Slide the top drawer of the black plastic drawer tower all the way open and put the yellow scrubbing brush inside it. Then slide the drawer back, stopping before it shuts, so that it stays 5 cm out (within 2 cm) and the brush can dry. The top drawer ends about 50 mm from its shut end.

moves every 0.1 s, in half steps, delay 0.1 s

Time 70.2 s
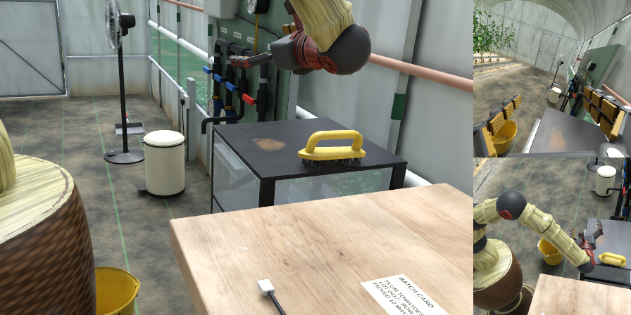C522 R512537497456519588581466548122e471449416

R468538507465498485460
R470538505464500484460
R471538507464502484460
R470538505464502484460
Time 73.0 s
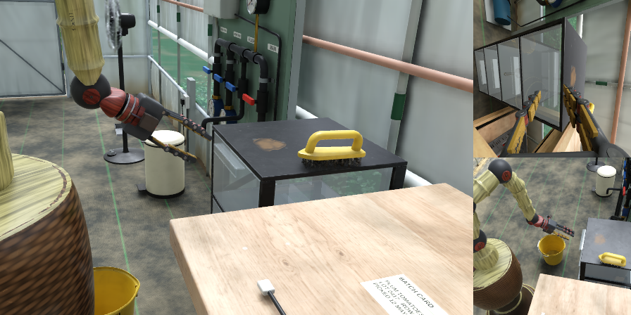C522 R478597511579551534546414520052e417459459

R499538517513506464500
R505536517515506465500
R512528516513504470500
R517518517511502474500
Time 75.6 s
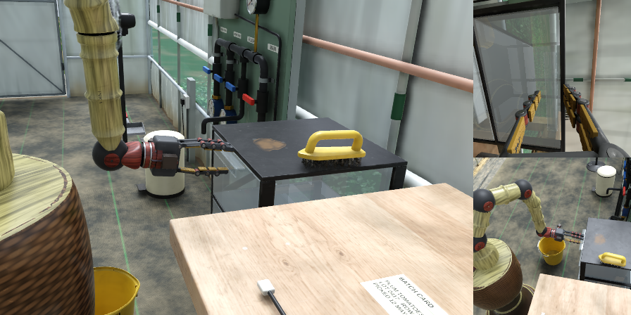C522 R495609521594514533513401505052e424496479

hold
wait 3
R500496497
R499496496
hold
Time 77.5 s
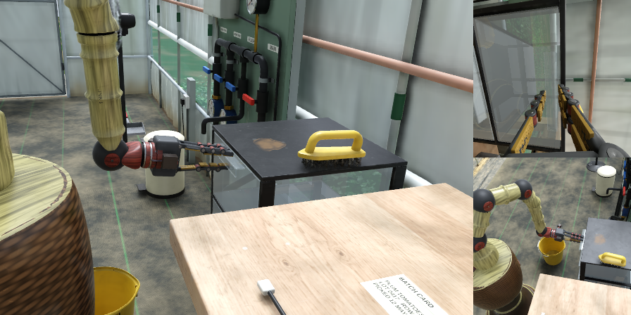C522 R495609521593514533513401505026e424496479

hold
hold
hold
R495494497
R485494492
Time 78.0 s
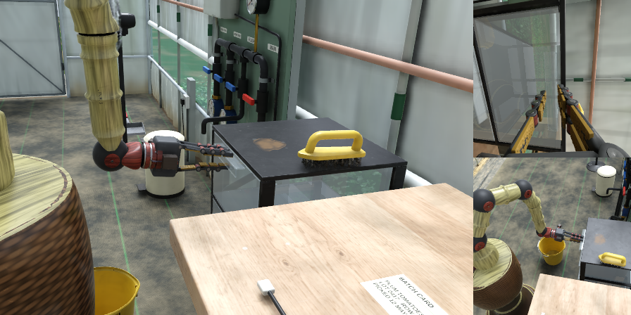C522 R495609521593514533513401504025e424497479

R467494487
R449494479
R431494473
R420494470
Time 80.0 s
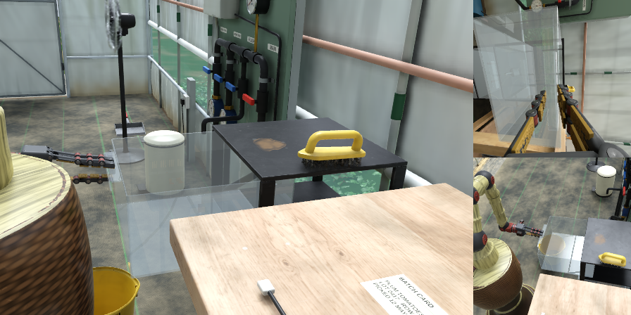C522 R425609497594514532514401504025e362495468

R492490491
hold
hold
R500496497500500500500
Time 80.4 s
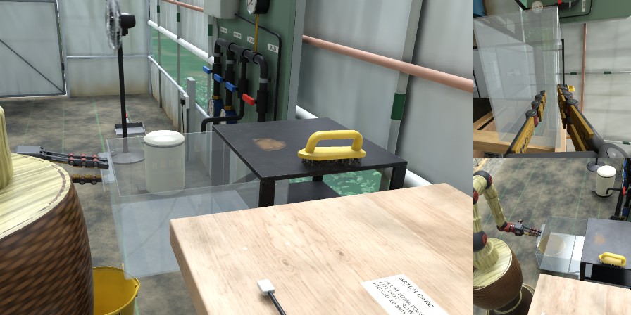C522 R422609496593514533514401504025e360495467

hold
hold
hold
R501498499
hold
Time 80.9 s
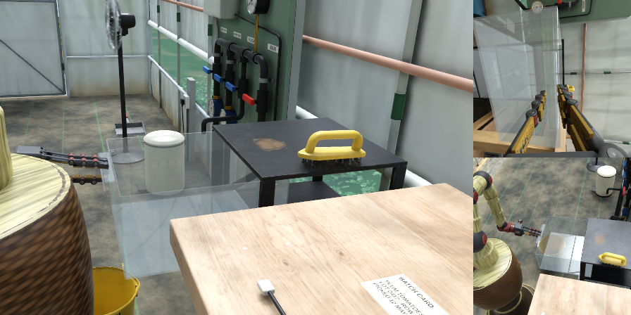C522 R422609496594514533514401504025e360495467

hold
hold
R501498499500500500539
hold
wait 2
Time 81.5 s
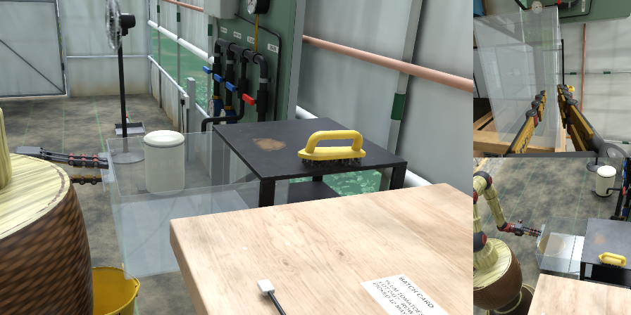C522 R422609496594514533513401504025e360496468

hold
R500496497
R500496497
hold
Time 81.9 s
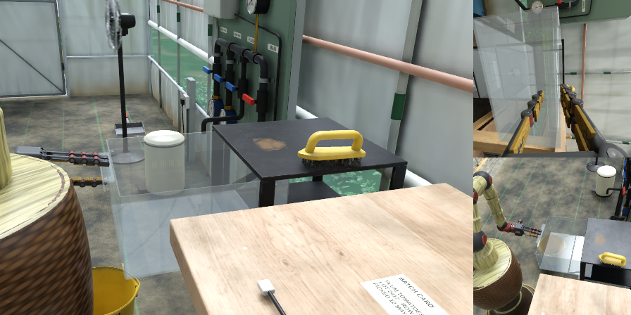C522 R422609496594514533513401504046e360496468

hold
hold
hold
R491494492
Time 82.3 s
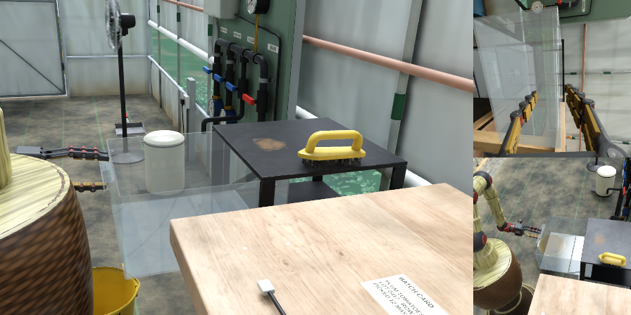C522 R422609496594514533513401504064e360496468

R477490486499498499500
R460478479
R450460477501500501500
R461432484504506504500
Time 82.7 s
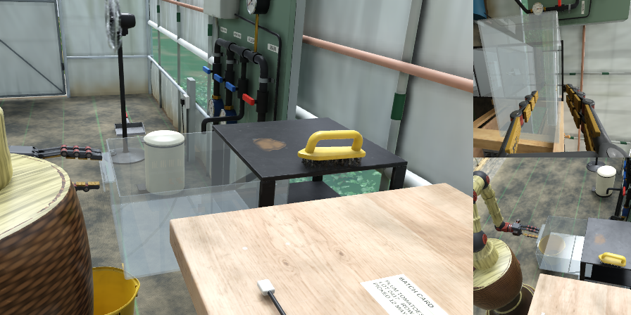C522 R416607493593514534513401505064e354492462

R485406492507510507500
R513394499511514512500
R535396501516518515500
R558410502519520518500
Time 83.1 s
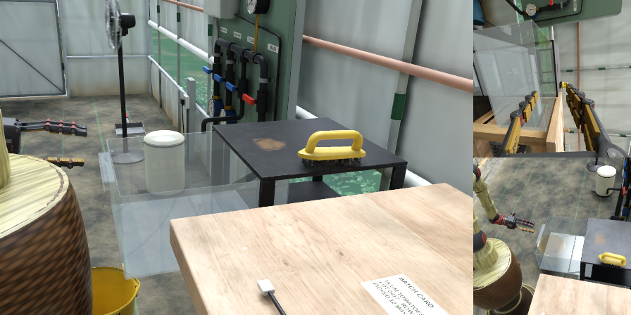C522 R414588492594519528521402498064e362469454

R579430502520522520500
R593450503520522520500
R603466502520524520500
R606474502523522520500
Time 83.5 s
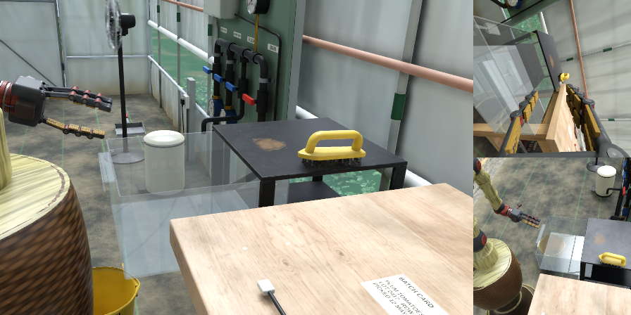C522 R429575493594529518532407482064e377456450

R607478503523522520500
R606480502520522520500
R606480502520522520500
R606480505521522521500
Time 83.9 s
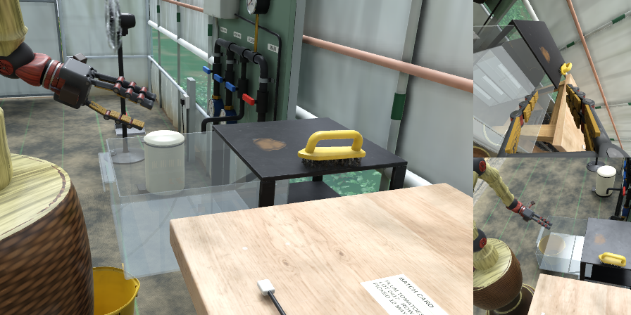C522 R452571494591541508541417462064e395448444

R607478506521522521500
R607480503521520521500
R606478505521520521500
R606478505520522520500
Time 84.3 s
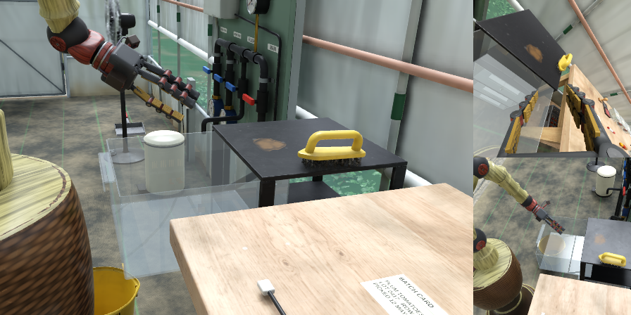C522 R477567496582557501546433441064e410441436

R607478506520522520500
R609480505521522521500
R609480505521522521500
R609480505521522521500
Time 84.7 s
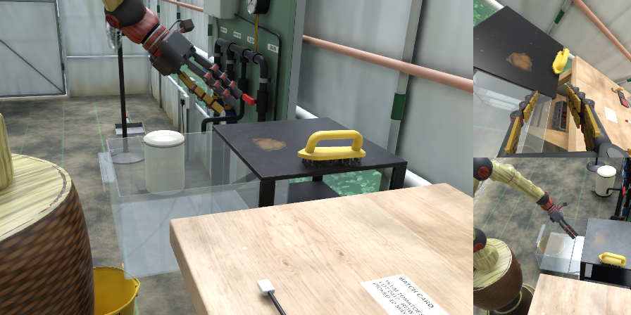C522 R497563497574567498545448427064e418439434

R609478505520520520500
R607478506520520520500
R607480506522522518500
R607486506522522518500
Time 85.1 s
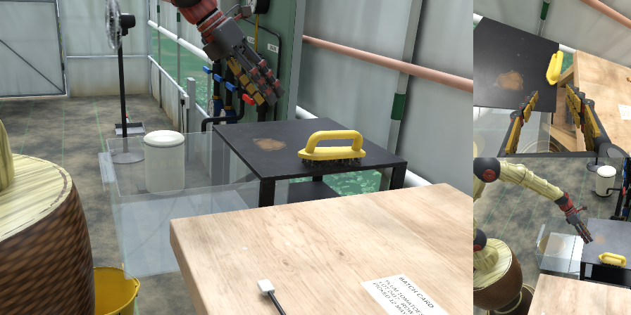C522 R520560498562579498539467414064e430437435

R604494506520520520500
R593508505519518518500
R575522503516516515500
R549528501512514511500
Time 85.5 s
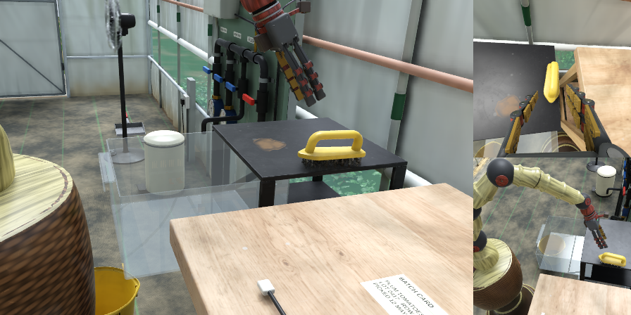C522 R545560500547588502527487405064e449442439

R525524501509510508500
R508514500
R500504500503500500500
R496498498501500499500
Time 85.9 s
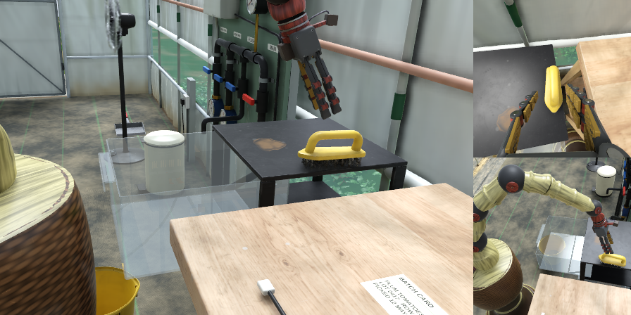C522 R551565501543590504522494403064e454445440

hold
hold
R503504500
R508518500
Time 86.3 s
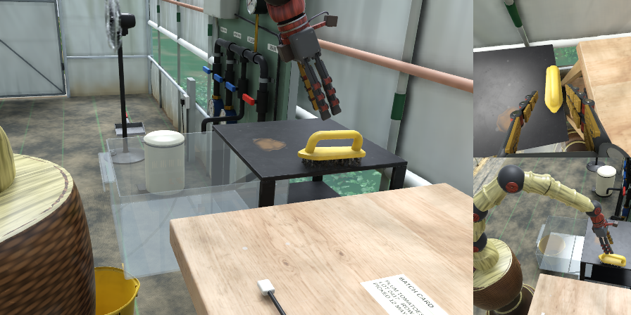C522 R551565500543590505522494403064e454446441

R517534498
R524548497500502500500
R527550497
R523544496
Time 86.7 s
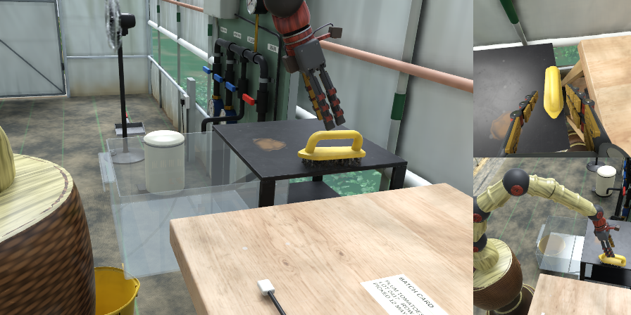C522 R556574500543590504521494402064e460452444

R516530497
R509520498
R504510499
hold
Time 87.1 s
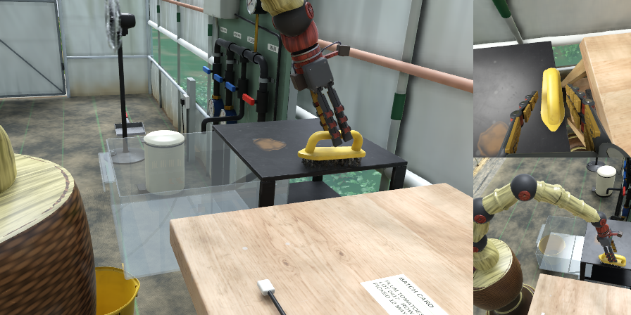C522 R560581500543590504521494402064e463455445

hold
hold
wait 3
R494496500
hold
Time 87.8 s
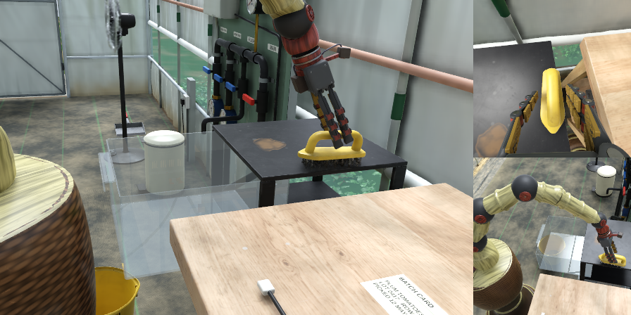C522 R560582500543590504521494402064e464456445

hold
R497496500500500500460
R497496500500500500460
R497496500500500500460
hold
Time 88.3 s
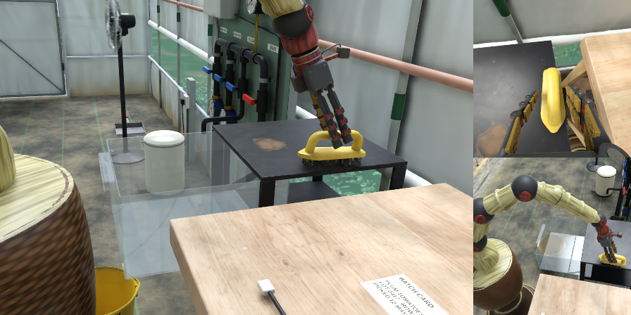C522 R560582500543590504521494402064e463456445

hold
R496496498500500500460
R496496498500500500460
R499494499501500499460
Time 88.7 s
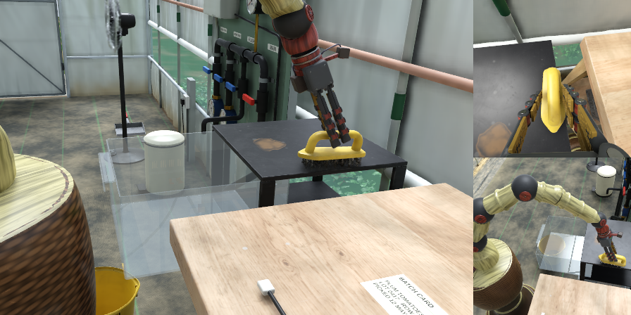C522 R559582500543590504521494402042e463456445

R499494499501500499463
hold
hold
hold
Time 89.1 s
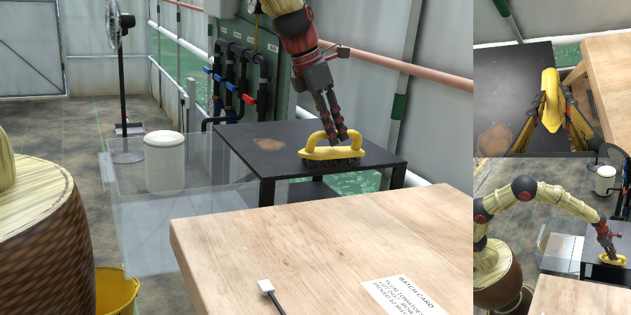C522 R560582500543590504521495402025e463456445

hold
R497486500
R497470500
R486446499
R469428501
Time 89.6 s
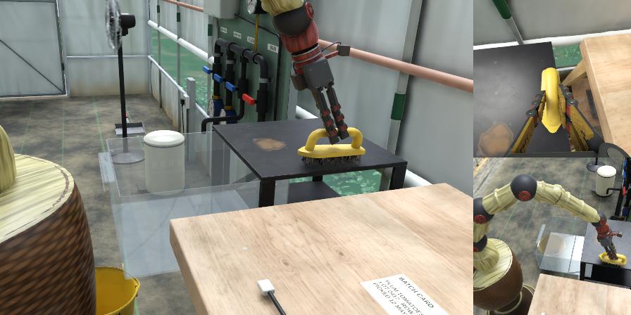C522 R559578500543590504521495402025e461453444

R440436502499498499500
R410462505497496500500
R392486505499496501500
R389492508500494500500
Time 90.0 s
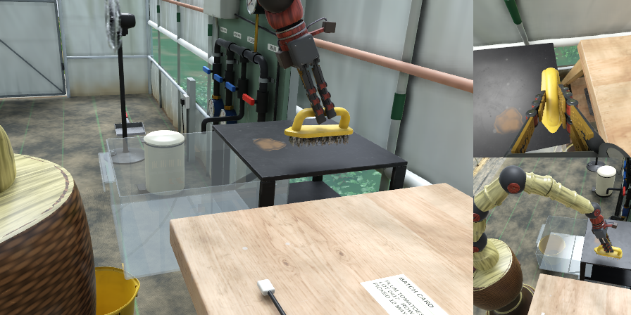C522 R545568501544590505523494403025e449443440

R388498506500492503500
R388498506500492503500
R388498506501492501500
R388498506500492500500
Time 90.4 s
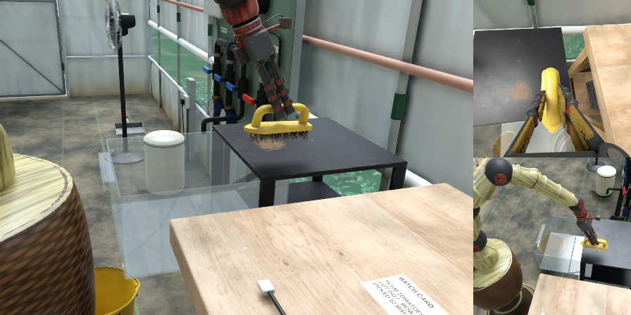C522 R522568503543590507528494404025e436437437

R388498506499494501500
R388498506500494503500
R389504505500492503500
R391512504500492503500
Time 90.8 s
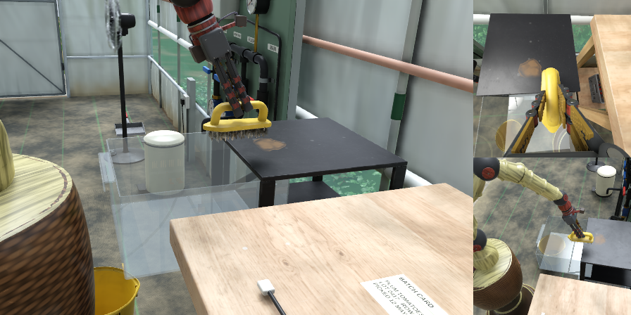C522 R501568504543590509532494406025e427434434

R398530505499492501500
R409552506500492500500
R429576504501492501500
R452594500501492501500
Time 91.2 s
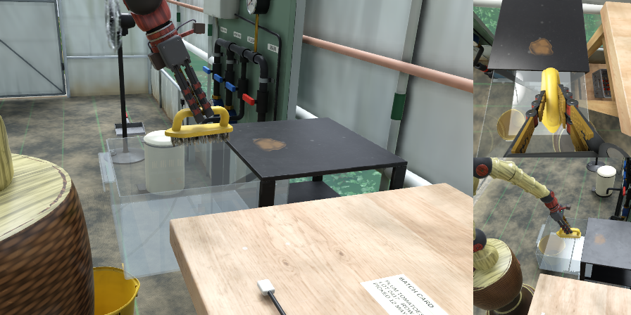C522 R479574506543590511538493408025e419435434

R475602499500492503500
R489606497500492503500
R497606497501492501500
R499606496
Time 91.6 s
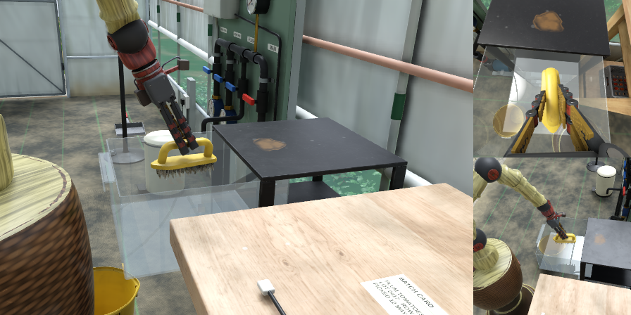C522 R472599507541590513544493410025e422451445

R499600496503496500500
R499594496
R500582497
R500572497
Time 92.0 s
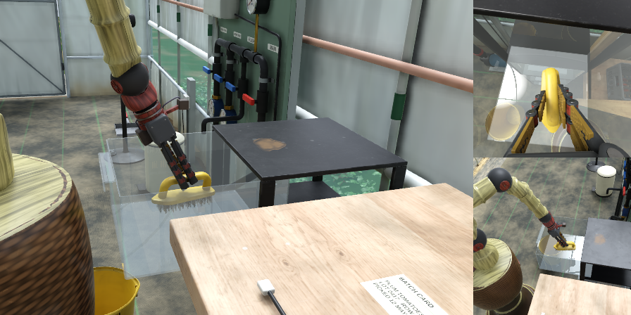C522 R472621507541590515546494411025e424468451

R500558497
R502546496
R502532496
R500522497500500500500
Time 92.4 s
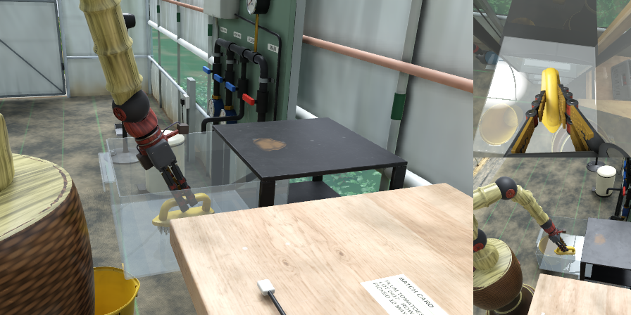C522 R472632507541590515546494411025e425476453

R501510499
hold
hold
hold
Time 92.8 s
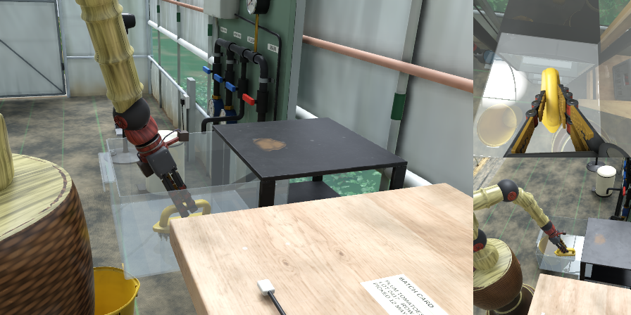C522 R472635507541590515546494411025e425479453

hold
hold
R502502496
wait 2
R501496499500500500500
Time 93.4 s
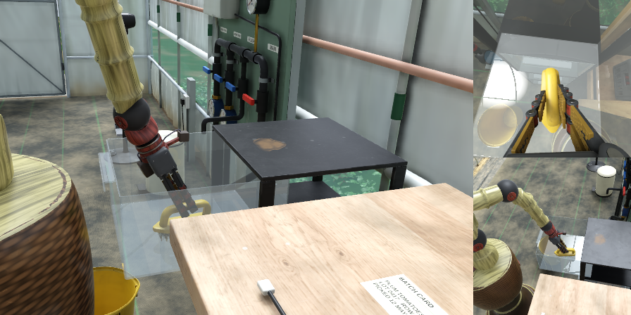C522 R472636507541590516546495411025e425480453

hold
hold
hold
hold
R500498497500500500525
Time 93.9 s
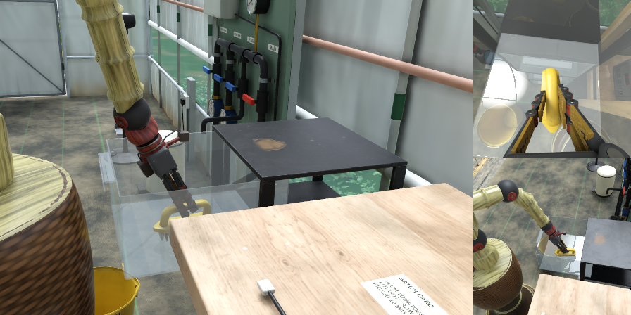C522 R472635507541590515546494411025e425479453

hold
hold
hold
hold
hold
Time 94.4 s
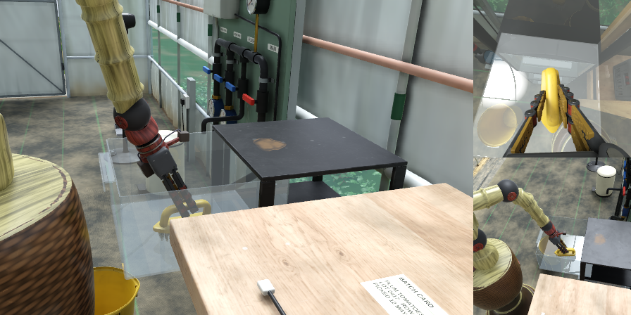C522 R472636507541590515546494411032e426480453

hold
hold
R499494496
R495484494
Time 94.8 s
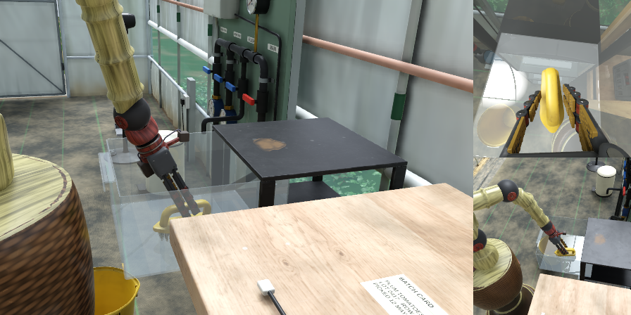C522 R472635506541590515546494411050e425479453

R489470491
R481446490
R472424487
R471406488
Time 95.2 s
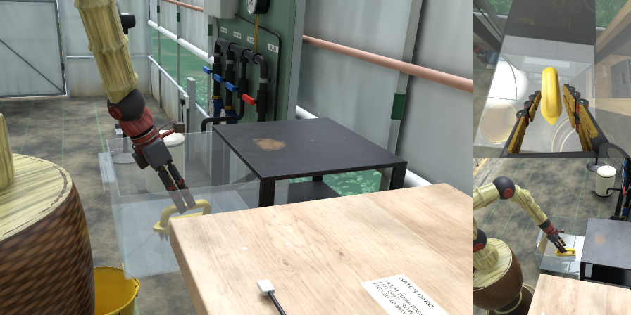C522 R468625505541590516546495411050e422470449

R472398487
R471396488499500501500
R468398488497500503500
R453406483
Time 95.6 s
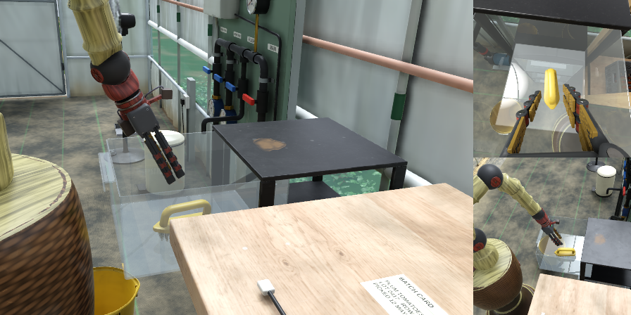C522 R462606503541590516546495411050e418456443

R438420478498500504500
R420444470
R407466468
R400484466498500504500
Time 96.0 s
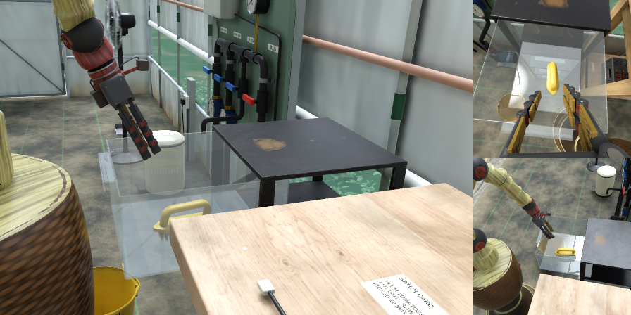C522 R444591497539591516546495411050e407440431

R398494467
R400502466498500504500
R403512466
R417538470498498504500
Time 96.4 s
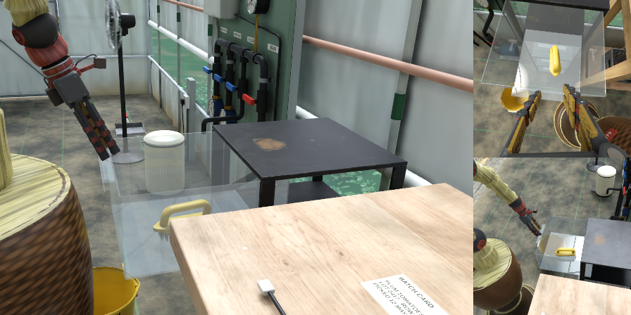C522 R425591491538591515546496411050e401438427

R436564476500498506500
R467576487
R488570495
R499554496500500503500
